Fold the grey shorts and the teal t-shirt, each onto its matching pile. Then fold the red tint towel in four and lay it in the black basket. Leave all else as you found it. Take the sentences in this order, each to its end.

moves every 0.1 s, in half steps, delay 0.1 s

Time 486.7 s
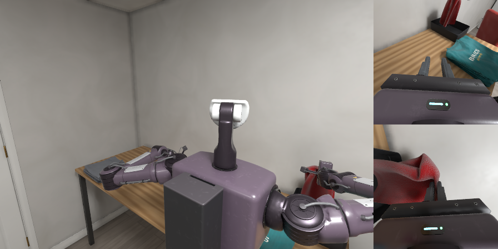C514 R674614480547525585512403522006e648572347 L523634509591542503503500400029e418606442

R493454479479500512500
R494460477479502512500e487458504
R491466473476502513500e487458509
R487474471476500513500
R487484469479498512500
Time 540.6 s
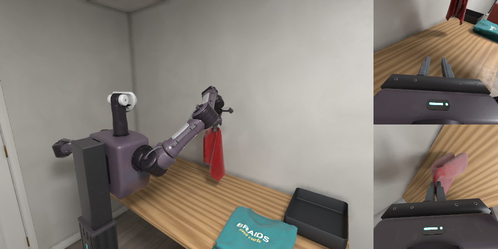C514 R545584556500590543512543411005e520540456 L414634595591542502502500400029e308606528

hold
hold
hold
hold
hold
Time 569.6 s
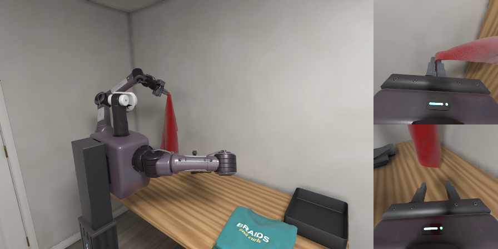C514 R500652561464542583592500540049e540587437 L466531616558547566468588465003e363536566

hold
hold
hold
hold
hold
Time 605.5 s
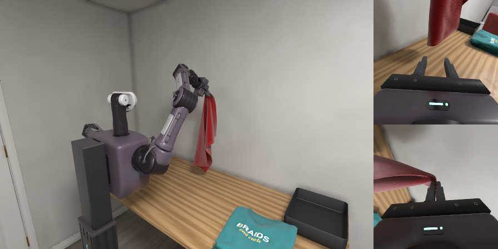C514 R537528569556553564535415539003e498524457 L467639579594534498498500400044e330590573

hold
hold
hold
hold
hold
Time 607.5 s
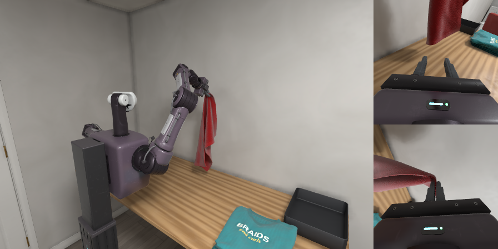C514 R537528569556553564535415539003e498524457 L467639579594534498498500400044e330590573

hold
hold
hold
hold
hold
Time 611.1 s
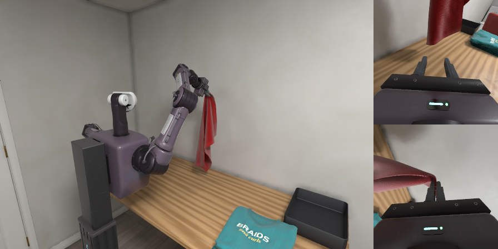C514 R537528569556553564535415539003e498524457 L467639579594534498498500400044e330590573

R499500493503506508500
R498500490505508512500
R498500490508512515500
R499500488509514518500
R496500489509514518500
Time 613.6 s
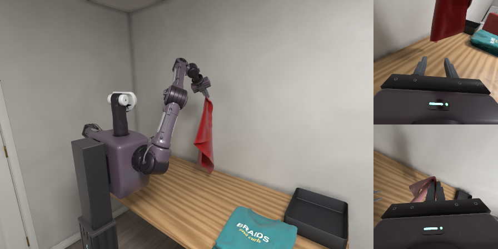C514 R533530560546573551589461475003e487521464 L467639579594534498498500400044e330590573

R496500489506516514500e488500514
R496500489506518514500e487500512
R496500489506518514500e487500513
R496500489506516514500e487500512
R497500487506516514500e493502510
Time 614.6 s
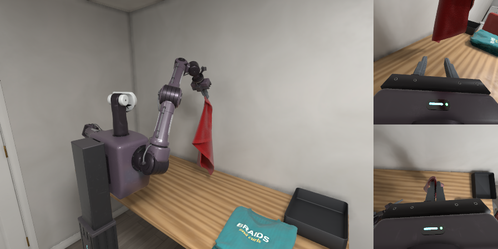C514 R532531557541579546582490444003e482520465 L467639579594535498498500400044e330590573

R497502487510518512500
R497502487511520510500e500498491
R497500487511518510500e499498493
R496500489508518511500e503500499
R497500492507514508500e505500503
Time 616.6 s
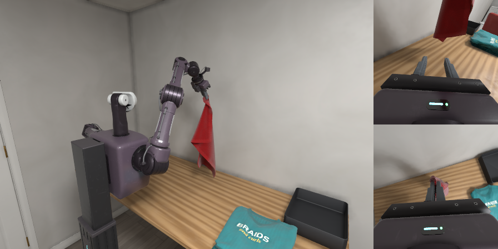C514 R531532554540579546565511425003e484519461 L467639579594534498498500400044e330590573

hold
hold
hold
hold
hold
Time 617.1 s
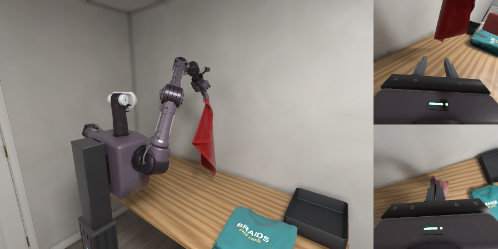C514 R531532554540579546565511425003e484519461 L467639579594534498498500400044e330590573

hold
hold
hold
hold
hold
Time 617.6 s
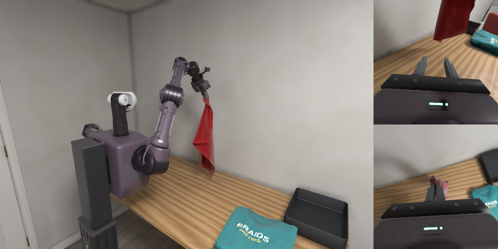C514 R531532554540579546565511425003e484519461 L467639579594534498498500400044e330590573

hold
hold
hold
hold
hold
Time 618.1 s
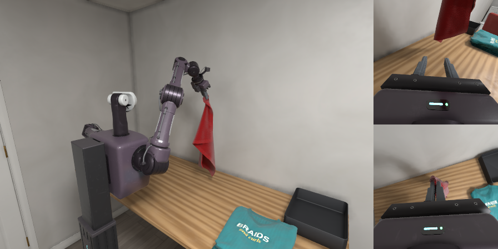C514 R531532554540579546565511425003e484519461 L467639579594534498498500400044e330590573

hold
hold
hold
hold
hold
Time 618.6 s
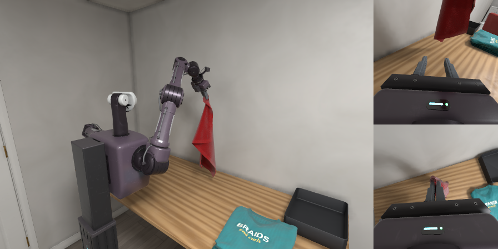C514 R531532554540579546565511425003e484519461 L467639579594534498498500400044e330590573

hold
hold
hold
hold
hold
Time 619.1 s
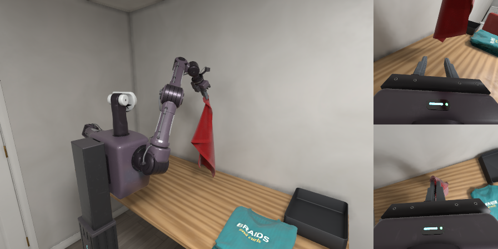C514 R531532554540579546565511425003e484519461 L467639579594534498498500400044e330590573

hold
hold
hold
hold
hold
hold
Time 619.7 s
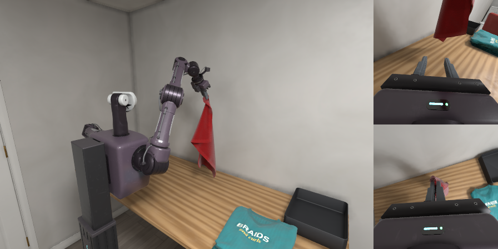C514 R531532554540579546565511425003e484519461 L467639579594534498498500400044e330590573

hold
hold
hold
hold
hold
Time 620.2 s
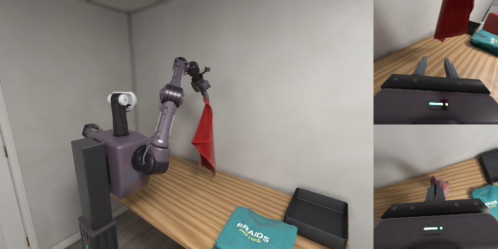C514 R531532554540579546565511425003e484519461 L467639579594534498498500400044e330590573

hold
hold
hold
hold
hold
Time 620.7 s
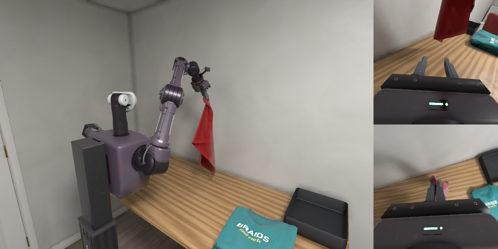C514 R531532554540579546565511425003e484519461 L467639579594534498498500400044e330590573

hold
hold
hold
hold
hold
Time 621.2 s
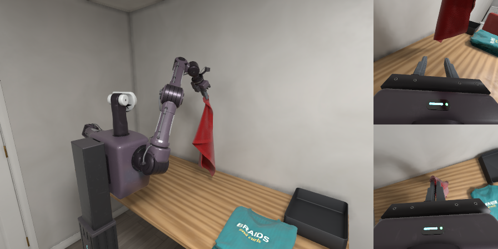C514 R531532554540579546565511425003e484519461 L467639579594534498498500400044e330590573

hold
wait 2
R498500495e506496496
Re512490490
R501500494e514486489 Le508488506
Re519484489 Le510484507
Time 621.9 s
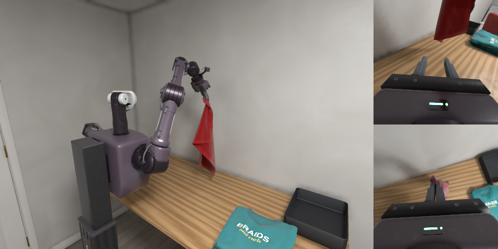C514 R531532554540579546565511425003e485518460 L467639579594534498498500400044e331589574

Re521480488 L499500497e513478511
Re522476487 Le514474512
Re523474485 Le516472513
R500500496e525472486 L501500498e520468514
Re527470487 Le521466515
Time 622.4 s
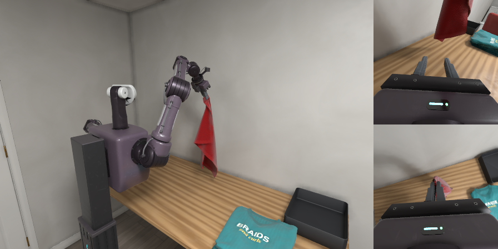C514 R531532554540579546565511425003e491512455 L467639579594534498498500400044e333583576

Re527470487 Le523466516
Re524470487 Le523466516
Re522470491 Le523468516
Re523470494 Le524470514
Re523470494 Le526470515
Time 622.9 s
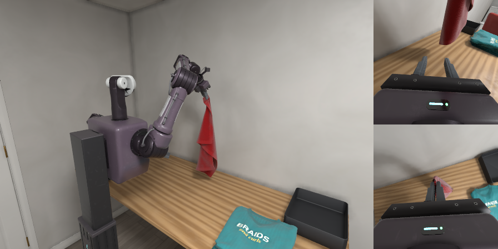C514 R531532554540579546565511425003e497503451 L467639579594534498498500400044e338574579

Re521470493 Le526470515
Re520470496 Le527472513
Re520472496 Le527474513
Re519472498 Le526476511
Re518472500 Le526476511
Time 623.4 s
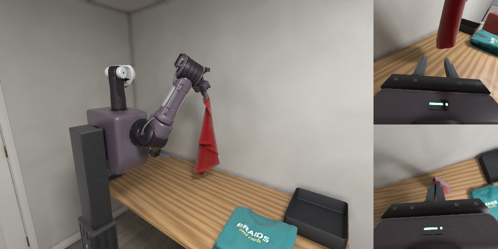C514 R531532554540579546565511425003e503494448 L467639579594534498498500400044e345566583

Re515474501 L499496497e526478511
Re513478502 Le521482508
R498496495e510482503 Le517488506
Re509486504 Le515490505
Re507488504 Le512492504
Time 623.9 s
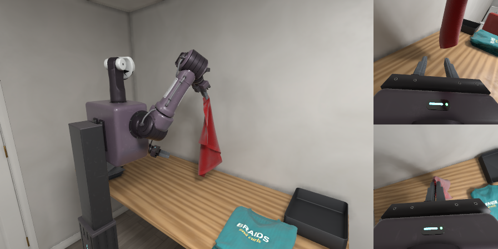C514 R531532553540579546565511425003e507487447 L467639579594534498498500400044e350560585

hold
hold
hold
hold
hold
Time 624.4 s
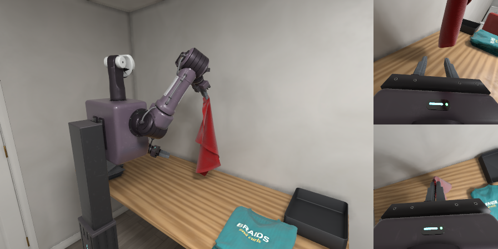C514 R531532553540579546565511425003e508486447 L467639579594534498498500400044e351559585

hold
R499498497502506501500
R499498497501512503500
R498496499500516504500
R496496500499520506500 L499498497
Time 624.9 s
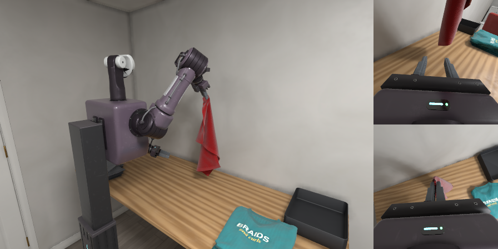C514 R531532553542580544561512421003e507485448 L467639579594534498498500400044e351559585

R496498500499522506500
R496496500499522506500
R496496498499522506500
R496496498499522506500
R496498498499524506500e474490534
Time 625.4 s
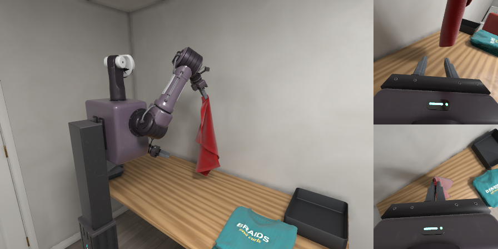C514 R529532555544583534543514411003e502484456 L467639579594534498498500400044e351559585

R496498498499524506500e466486532
R496496498501522507500
R496496498501522507500e470496532
R498498499499522506500e462494535
R498496499499522506500
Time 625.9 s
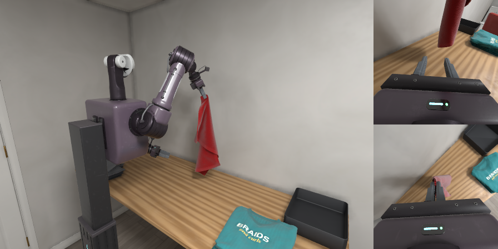C514 R529531555545586524521515403003e495481463 L467639579594534498498500400044e351559585

R496496498499522506500e470502538
R496498498498522508500e463502538
R496498498499522506500e463504538
R496498498499522506500e465508538
R499496497499522506500
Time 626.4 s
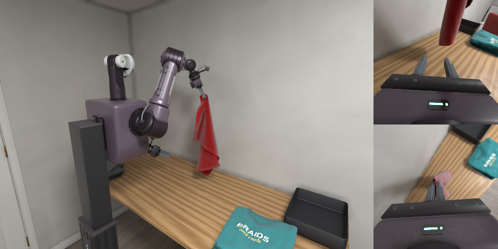C514 R528531556543589513500515401003e485481472 L467639579594534498498500400044e351559585

R499498497499524506500e470516546
R498500499499524506500
R496498498501520507500
R496500496500512504500
hold
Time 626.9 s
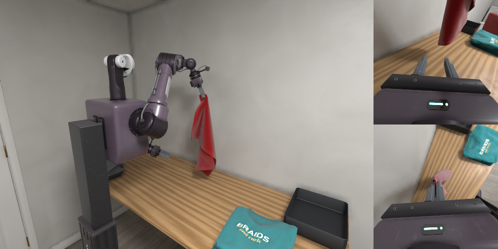C514 R527531557539592505481514403003e478484482 L467639579594534498498500400044e352559585

R500500491500502500500
hold
hold
hold
hold
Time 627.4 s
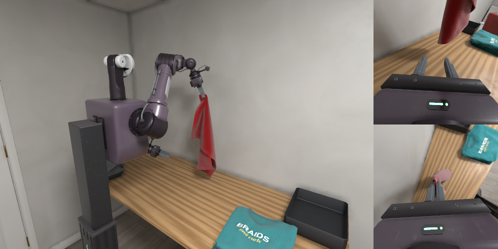C514 R527531557539592504478513403003e477485483 L467639579594534498498500400044e351559585

hold
R500498496
hold
hold
hold
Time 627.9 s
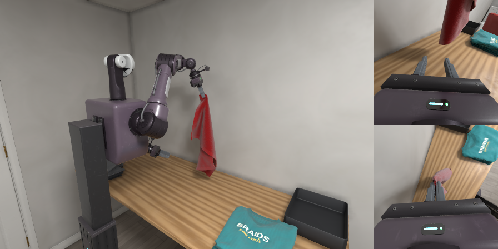C514 R527530557539592504478513403003e477485483 L467639579594534498498500400044e351559585

hold
hold
hold
hold
hold
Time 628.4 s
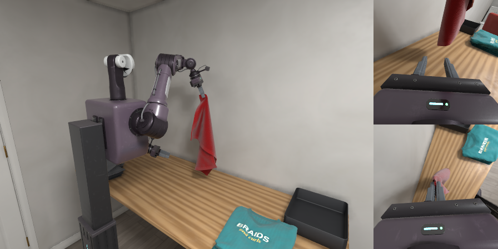C514 R527531557539592504478513403003e477485483 L467639579594534498498500400044e351559585

hold
hold
hold
hold
hold
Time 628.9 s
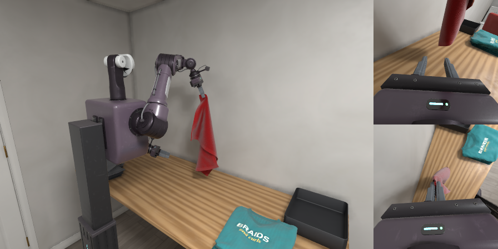C514 R527531557539592504478513403003e477485483 L467639579594534498498500400044e351559585

hold
hold
hold
hold
hold
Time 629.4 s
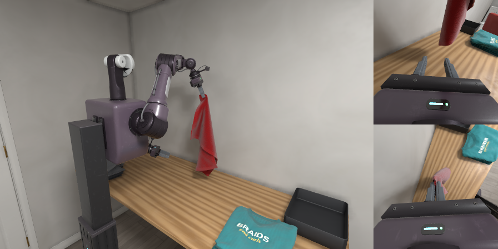C514 R527531557539592504478513403003e477485483 L467639579594534498498500400044e351559585

hold
hold
hold
hold
hold
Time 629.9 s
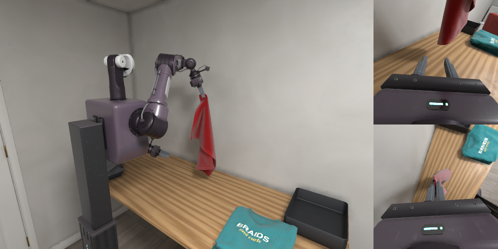C514 R527531557539592504478513403003e477485483 L467639579594534498498500400044e351559585

hold
hold
hold
hold
hold
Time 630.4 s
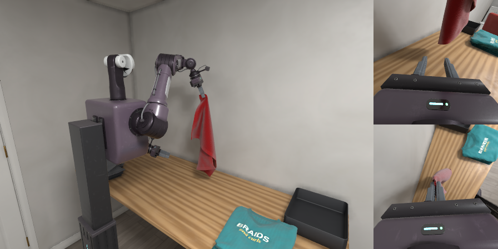C514 R527531557539592504478513403003e477485483 L467639579594534498498500400044e351559585

hold
hold
hold
hold
hold
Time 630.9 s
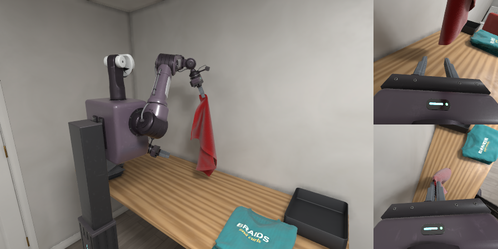C514 R527531557539592504478513403003e477485483 L467639579594534498498500400044e351559585

hold
hold
hold
hold
hold
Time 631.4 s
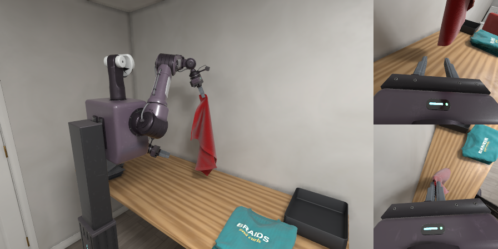C514 R527531557539592504478513403003e477485483 L467639579594534498498500400044e351559585

hold
hold
hold
hold
hold
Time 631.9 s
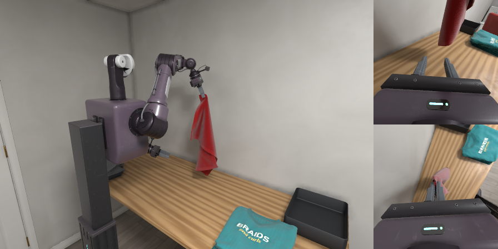C514 R527531557539592504478513403003e477485483 L467639579594534498498500400044e351559585

hold
hold
hold
hold
hold
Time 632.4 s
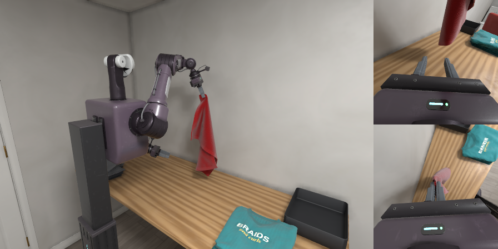C514 R527531557539592504478513403003e477485483 L467639579594534498498500400044e351559585

hold
hold
hold
hold
hold
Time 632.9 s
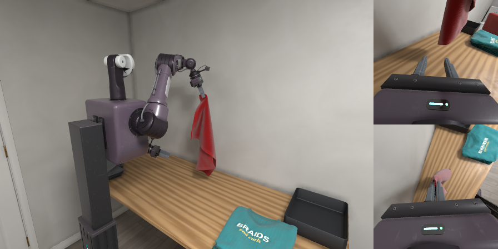C514 R527531557539592504478513403003e477485483 L467639579594534498498500400044e351559585

hold
hold
hold
hold
R499500493504504502500
R499500493505510503500
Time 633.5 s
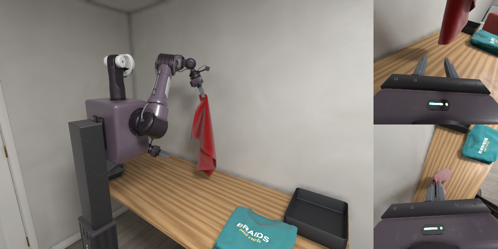C514 R527531557539592504478513403003e477485483 L467639579594534498498500400044e351559585

R500500491506516505500
R500502491510518507500
R499502493510520507500
R499498493510520507500
R498498495510520507500
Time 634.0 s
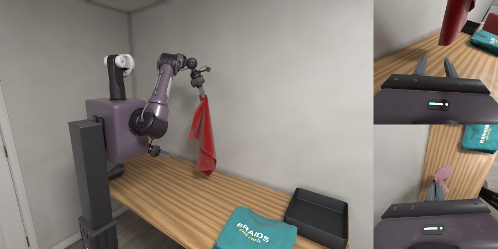C514 R527531557535594505466518408003e480485482 L467639579594534498498500400044e351559585

R499500493510520507500
R500500491510520507500
R500500491510520507500e502498496
R500500491510520507500e498498495
R497500492510520507500e503498495
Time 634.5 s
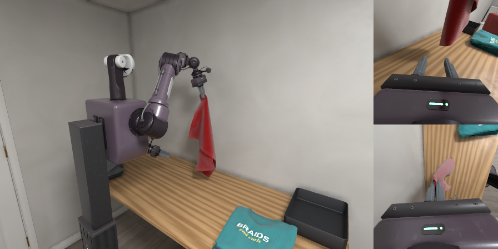C514 R527531556529595508446523419003e481484480 L467639579594534498498500400044e351559585

R499498493509520509500
R499498493509520509500e505498498
R499500493507520508500
R499500493507520508500e504500496
R499500493507520508500
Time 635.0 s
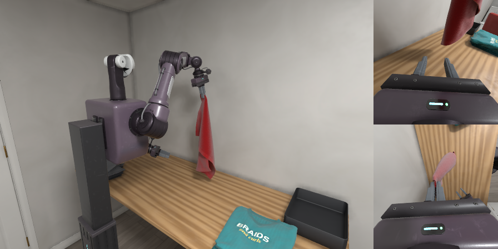C514 R527531556523597510430524432003e483483478 L467639579594534498498500400044e351559585

R500500491507520508500e508500493
R499500493509520509500e513502493
R499500493509520509500
R499500493507520508500
R499500493507520508500
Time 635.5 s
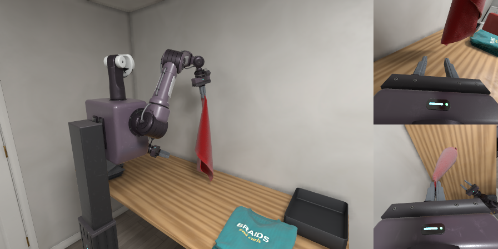C514 R526531555517598513417522449003e486482474 L467639579594534498498500400044e351559585

R498500495507520508500e510500494
R499500493506522505500
R499498493504522504500
R499500493504522504500
R498500495503522504500
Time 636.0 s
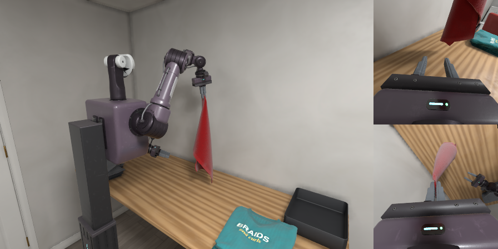C514 R526531554514598516407519468003e489482472 L467639579594534498498500400044e351559585

R499500493503522504500e495500502
R499500493503522504500
R498498490504524504500
R497498492504524504500
R499500493503522504500e496500503
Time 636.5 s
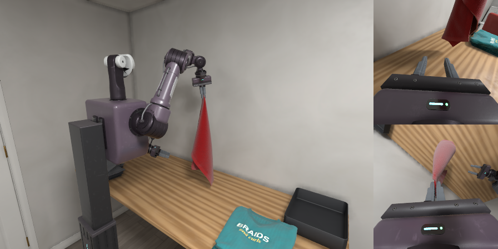C514 R526531554514598515402516486003e489482471 L467639579594534498498500400044e351559585

R501500494504522502500
R499500493504522502500
R497500492504522504500
R499500493504522504500e497502505
R499500493503522504500
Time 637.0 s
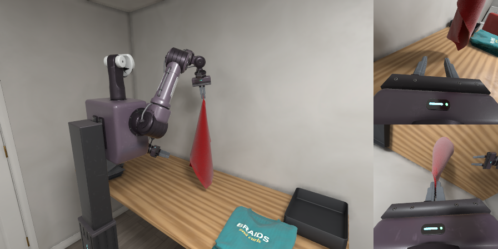C514 R526532553514598516401513510003e490482470 L467639579594534498498500400044e351559585

R497498492503524504500
R499498493503524504500
R499500493503522504500
R499500493504522504500e500498500
R499500493504522504500
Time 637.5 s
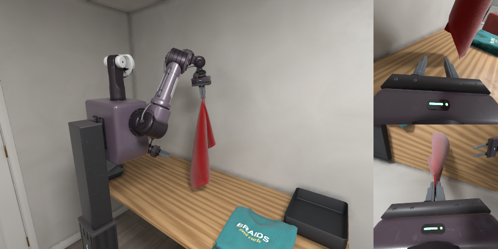C514 R526532552514598515405509530003e490482470 L467639579594534498498500400044e351559585

R499500493504518502500
R499500493502512501500
hold
R500498496500502500500
hold
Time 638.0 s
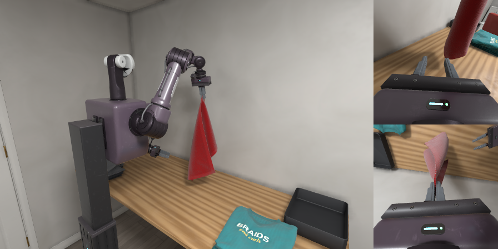C514 R525532552514598515410506544003e491482469 L467639579594534498498500400044e351559585

hold
hold
R500500496
hold
hold
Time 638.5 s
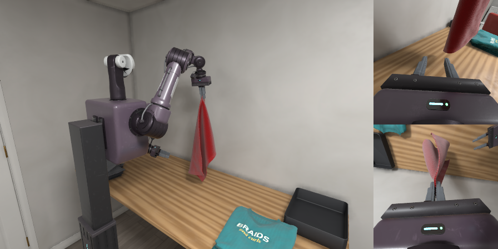C514 R525532552514598515411506544003e491482469 L467639579594534498498500400044e351559585

hold
hold
hold
hold
hold
